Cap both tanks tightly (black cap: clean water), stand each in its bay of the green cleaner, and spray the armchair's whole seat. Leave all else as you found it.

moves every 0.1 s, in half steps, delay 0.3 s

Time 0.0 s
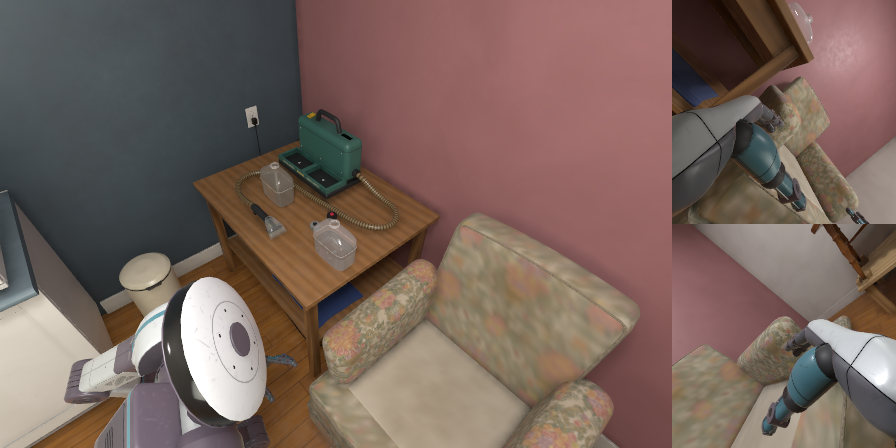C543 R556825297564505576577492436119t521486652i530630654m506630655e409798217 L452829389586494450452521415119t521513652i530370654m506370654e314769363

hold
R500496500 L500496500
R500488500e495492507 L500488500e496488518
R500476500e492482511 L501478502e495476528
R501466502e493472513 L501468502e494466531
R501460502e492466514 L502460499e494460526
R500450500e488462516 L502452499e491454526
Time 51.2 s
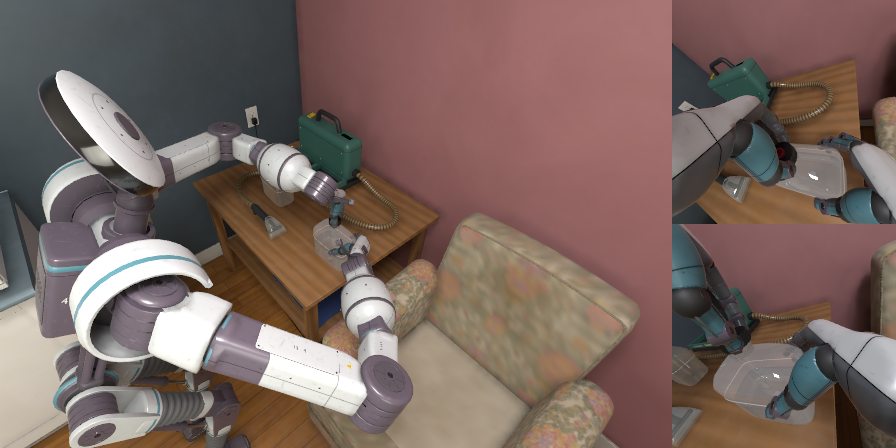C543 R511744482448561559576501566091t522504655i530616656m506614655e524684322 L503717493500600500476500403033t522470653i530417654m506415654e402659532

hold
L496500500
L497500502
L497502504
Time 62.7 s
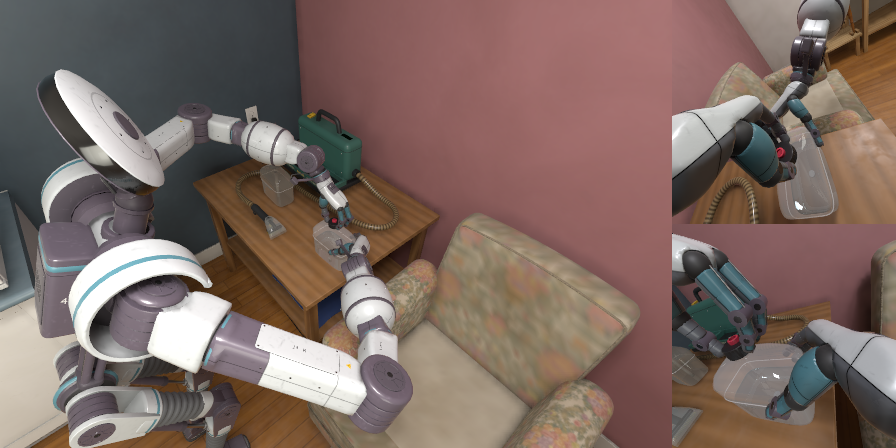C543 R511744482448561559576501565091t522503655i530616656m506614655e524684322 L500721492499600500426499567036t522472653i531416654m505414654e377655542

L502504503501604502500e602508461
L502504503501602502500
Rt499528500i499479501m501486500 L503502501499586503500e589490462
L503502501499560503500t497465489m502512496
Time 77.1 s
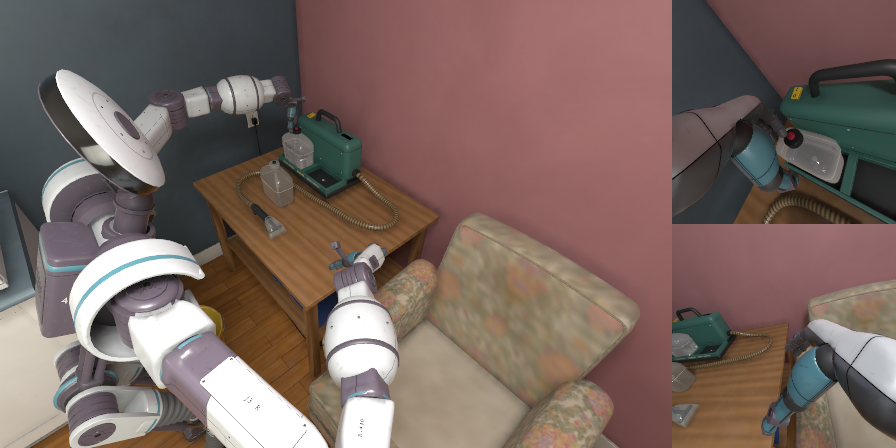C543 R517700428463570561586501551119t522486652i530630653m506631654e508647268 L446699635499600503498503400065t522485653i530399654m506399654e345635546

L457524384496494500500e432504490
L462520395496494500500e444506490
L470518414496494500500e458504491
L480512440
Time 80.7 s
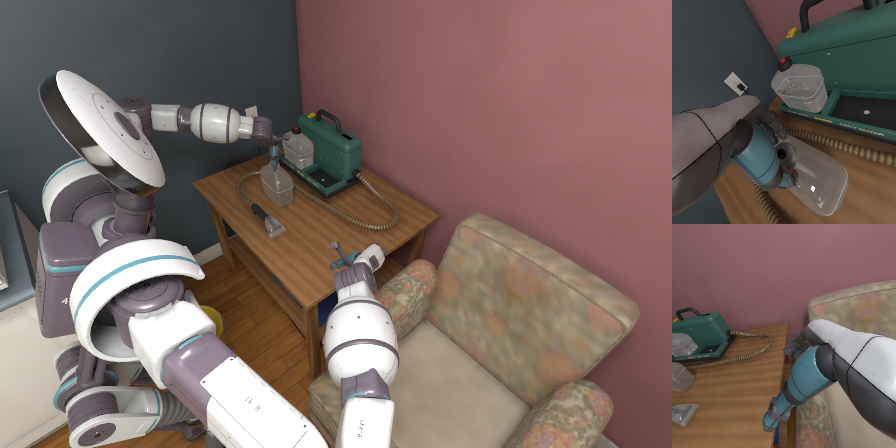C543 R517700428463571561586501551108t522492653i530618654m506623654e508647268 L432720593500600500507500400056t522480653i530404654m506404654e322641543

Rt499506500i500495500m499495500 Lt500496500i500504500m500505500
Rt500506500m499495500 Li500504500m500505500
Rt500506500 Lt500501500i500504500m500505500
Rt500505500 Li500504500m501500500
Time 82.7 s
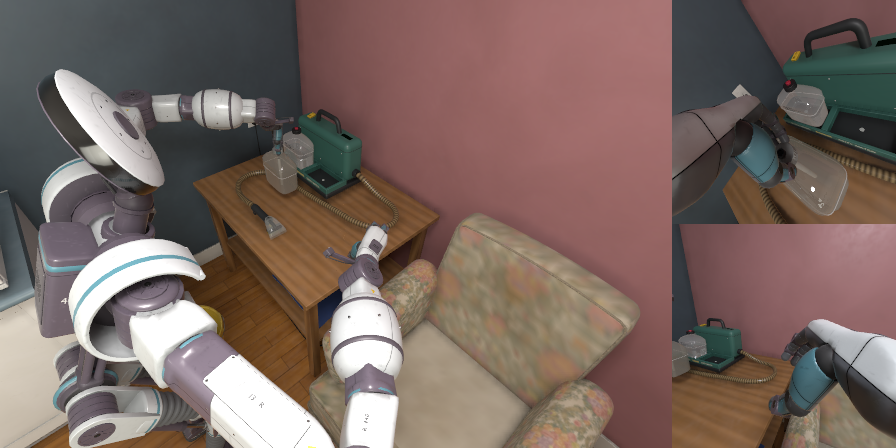C543 R524691436485574566563456564070t521513653i530603654m506604654e510649271 L439701596500600500507500400037t522473653i530416654m506415654e328635544

R503480514510478441500e498542505 L570416527502498499500e580464499
R503488510509478442500 L569420525e581466498
R505492509509478442500e496532500 L569422525e581466493
R505498504506480441500e489558504 L567434524502498499500t501464488
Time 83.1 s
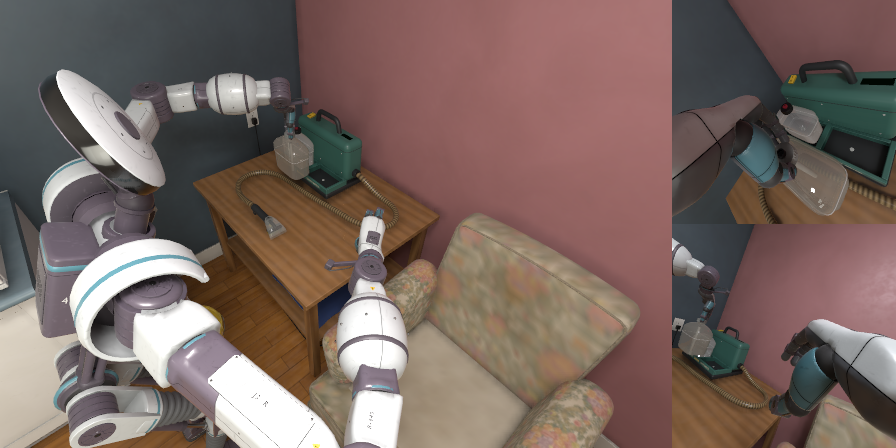C543 R527684441506569572523429567070t521513653i530603654m506604654e510655273 L455681602500600499509499400037t522473653i530416654m506415654e348627545

R502502503505476431500e487570505 L560458521
R506516499502476423500 L550490520503498501500
R511516496501478428500 L544518517
R512522493499482436500 L536548514502498499500
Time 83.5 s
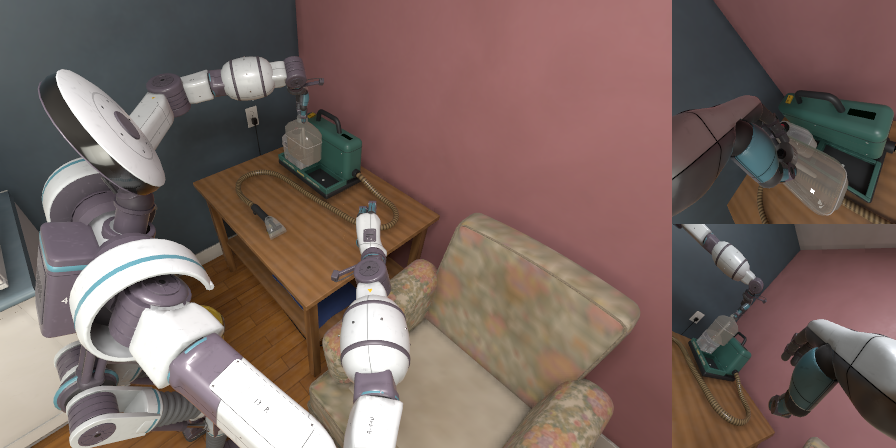C543 R528681443517563576493424564070t521513653i530603654m506604654e510660273 L468668607500600499510499400037t522473653i530416654m506415654e360622544

R515528489496484440500 L529576511
R519536485492484440500 L522592511500498500500e527534499
R525540479489486440500 L520598507
R531546473487488441500 L517584506502498499500
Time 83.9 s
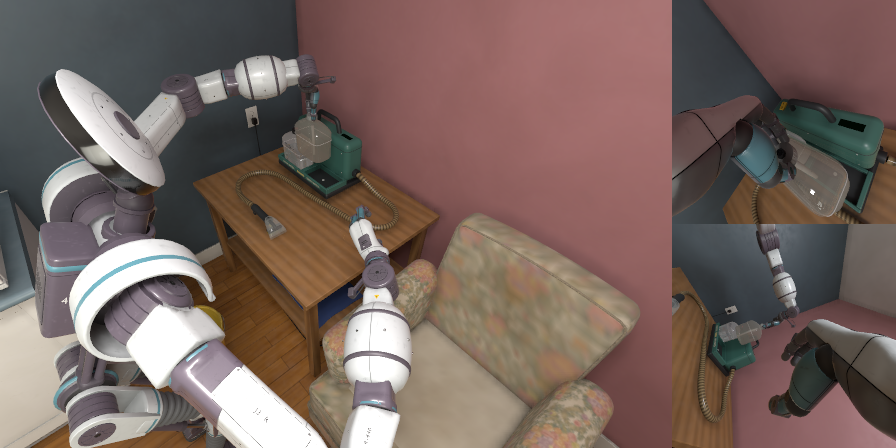C543 R531685442534549580447440560070t521513653i530603654m506604654e507672274 L477670610500600500511500401037t522473653i530416654m506415655e372623543

R535552469484488443500 L514568504
R543556462481488442500 L508542502
R547560457477490442500 L504524500
R554566449473492444500 L502508499
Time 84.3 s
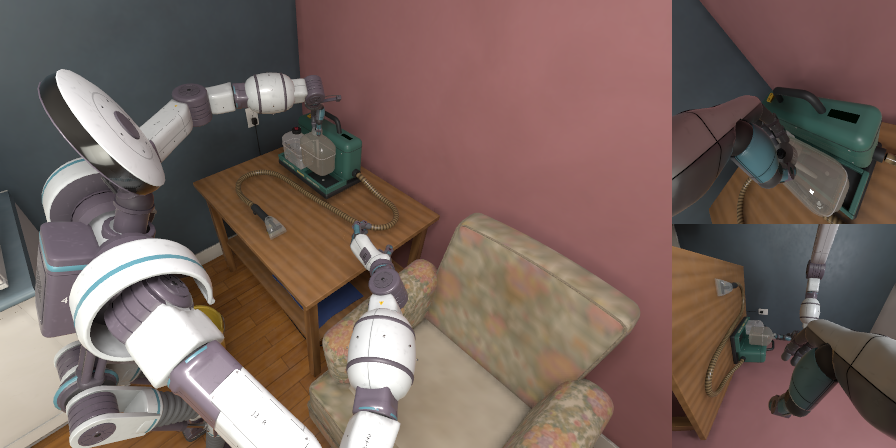C543 R536693438545537581421473556070t521513653i530603654m506604654e505674272 L482690612499600499512500401037t522473653i530416654m506415655e378631542

R559566442471494445500
R565568431469496449500
R569568422465496451500
R567566416463498454500
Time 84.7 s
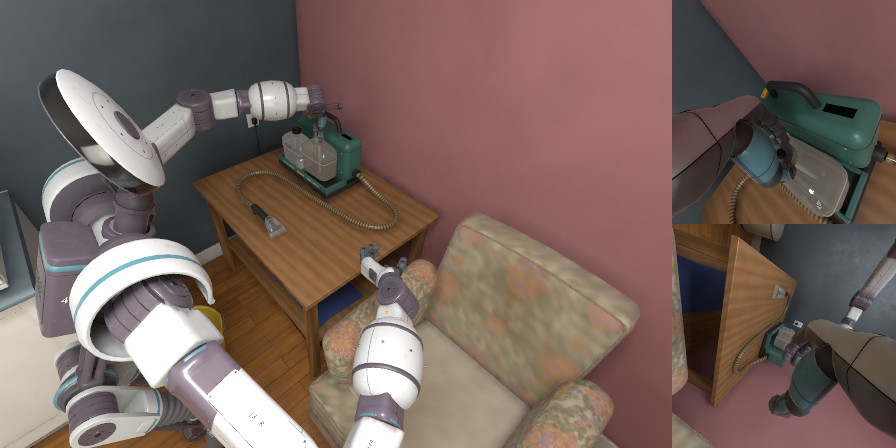C543 R548706428553528580416523548070t521513653i530603654m506604654e504668268 L483696613500600500513500401037t522473653i530416654m506415655e379634542

R569564411462500457500
R567558407461500463500
R563552407461502467500
R553542415466504473500
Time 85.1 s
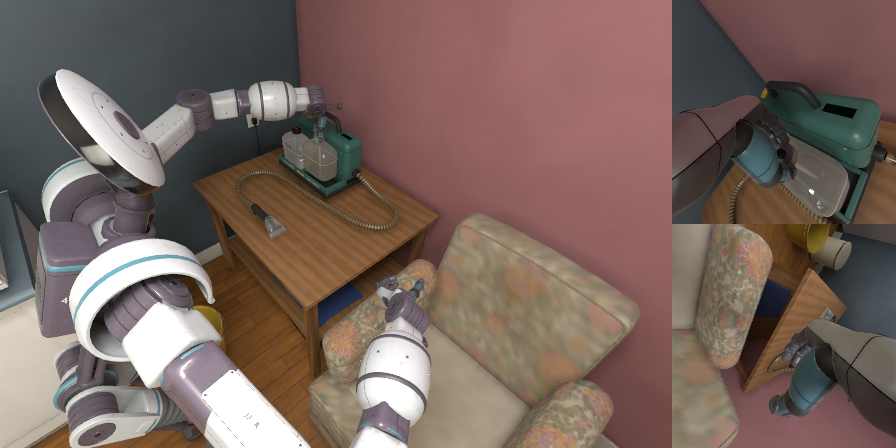C543 R562720412561526575429561535070t521513653i530603654m506604654e502661264 L483696613500600500513500401037t522473653i530416654m506415655e379634542

R540534432475504480500
R526522453481502487500
R516512475489502492500
R507506492
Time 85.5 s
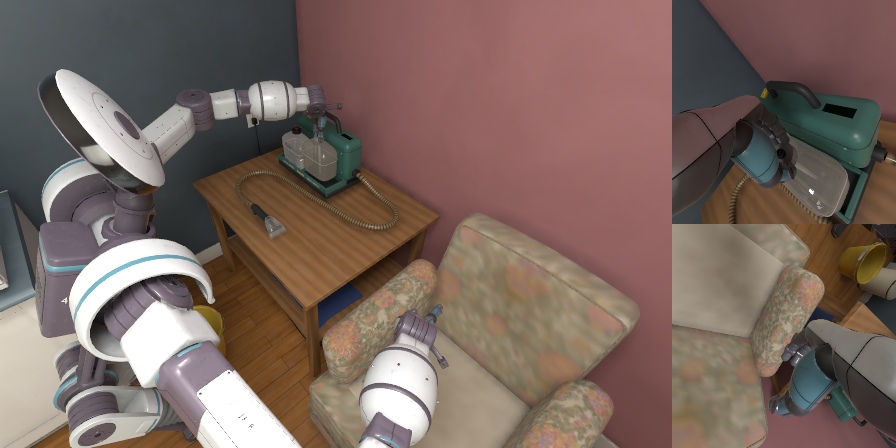C543 R573730395566529569445581519070t521513653i530603654m506604654e501658261 L483696613500600500513500401037t522473653i530416654m506415655e379634542

hold
R500500500
hold
hold
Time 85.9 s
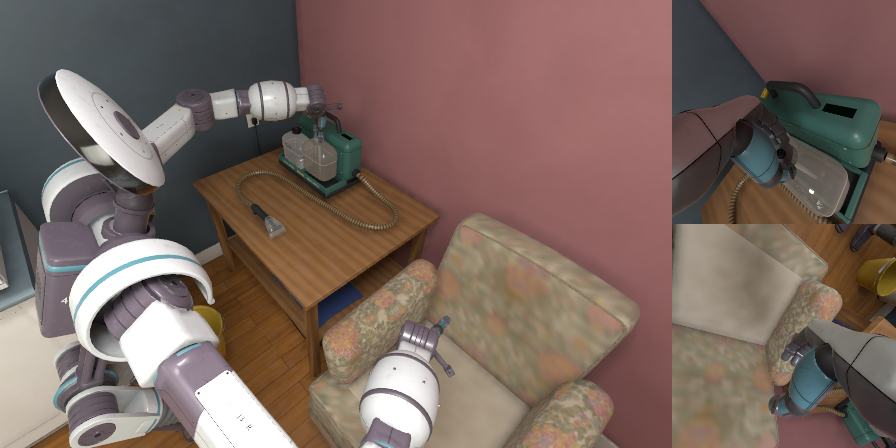C543 R577733388569530566450586512070t521513653i530603654m506604654e500657260 L483696613500600500513500401037t522473653i530416654m506415655e379634542

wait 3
R499500503
hold
R500500500
hold
L500500500
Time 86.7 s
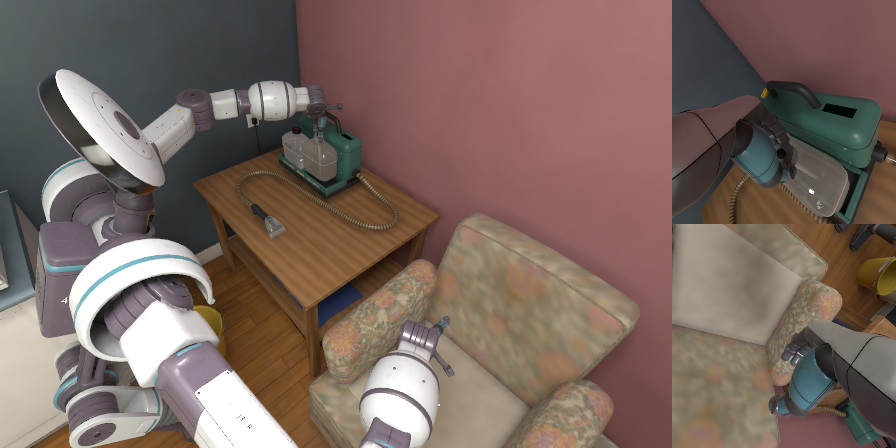C543 R577733389569531566450586512070t521513653i530603654m506604654e500657261 L483696613500600500513500401037t522473653i530416654m506415655e379634542

L505504504
L512510509501502502500
L516520512503502501500
L516528512e522508494
L509538508e516510496
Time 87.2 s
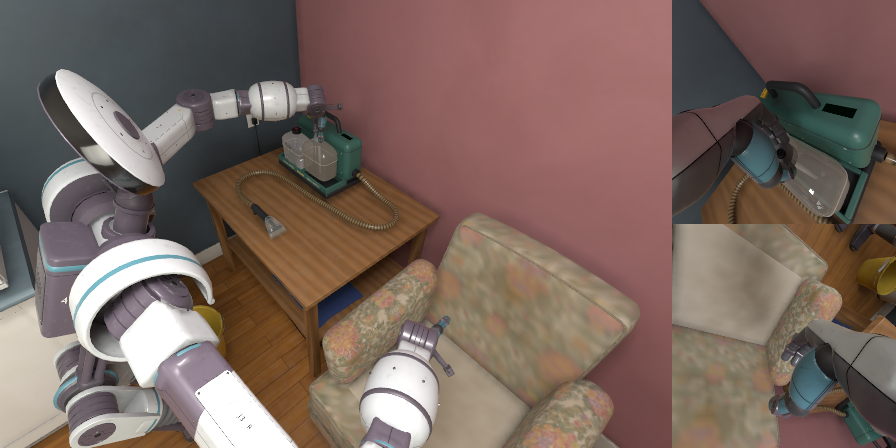C543 R577733389569531566450586512070t521513653i530603654m506604654e500657261 L484697613500600500512500401037t522473653i530416654m506415655e381635542

L504538503
L498538501
L498532501
L499520498
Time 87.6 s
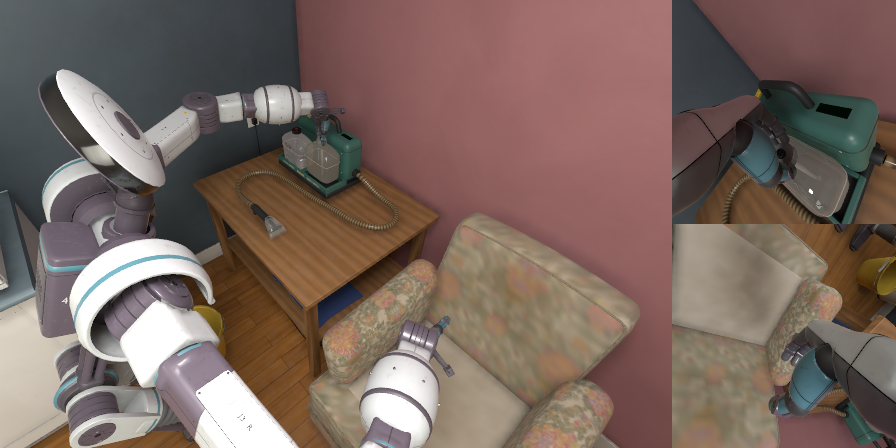C543 R578733389569531566450586512070t521513653i530603654m506604654e500657261 L487702615499600501512501401037t522473653i530416654m506415655e384637541

L499510498
hold
hold
L500498500
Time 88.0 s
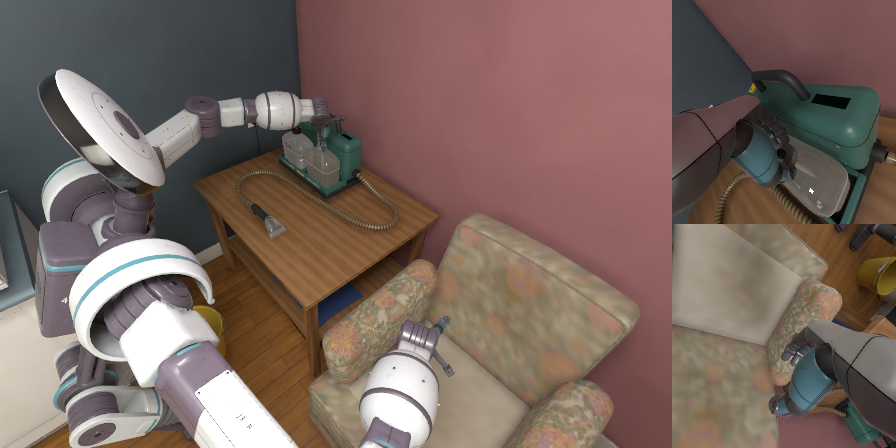C543 R577733389569531566450586512070t521513653i530603654m506604654e500657261 L486710615500600501512501401037t522473653i530416654m506415655e384640541

hold
L500500500t502473493i499518495m501512496
Lt500491499i500506499m500504499
L500498500t500501500i500499500m500499500
hold
